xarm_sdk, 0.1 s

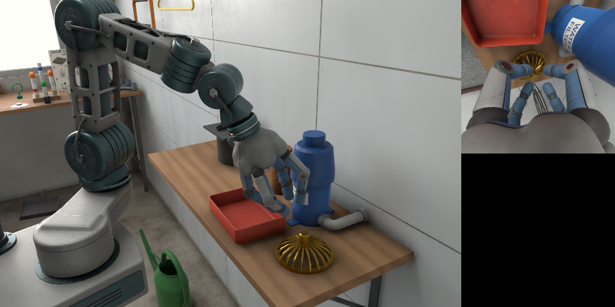R 402 -239 108, 29 -34 -89, 44 -78 45, 35, tips 0 -27 157, 27 0 157, 0 27 157, -26 0 158. Base. Camera -103 -670 484, 60 70 -38, 75 -66 -4
arm.set_servo_cartesian([401.7, -239.3, 107.8, 153.5, -4.3, 31.8])
arm.set_gripper_position(186)
arm.move_thumb(0.0, -27.2, 157.5)
arm.move_index(26.8, 0.0, 157.2)
arm.move_middle(0.0, 27.0, 157.4)
arm.move_ring(-26.5, 0.0, 157.5)
base.move(0.0, 0.0, 0.0)

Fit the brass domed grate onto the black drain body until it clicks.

arm.set_servo_cartesian([393.2, -268.8, 106.1, 152.3, -4.0, 31.8])
arm.set_gripper_position(185)
arm.move_index(26.1, 0.0, 157.0)
arm.move_middle(0.0, 27.3, 157.4)
arm.move_ring(-26.3, 0.0, 157.6)
